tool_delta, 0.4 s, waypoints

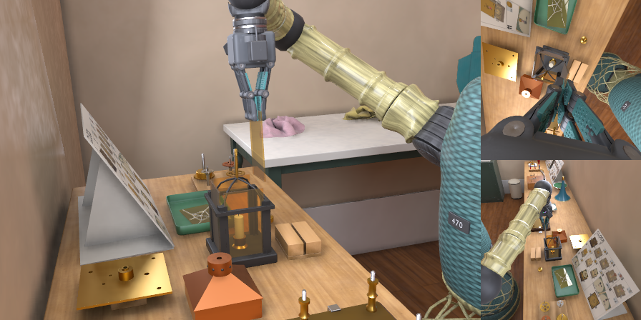R 22 170 900, 3 99 -10, 96 0 27, 2. Camera 462, -1 28 96, 100 4 0

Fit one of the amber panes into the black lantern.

R502500518500500500498
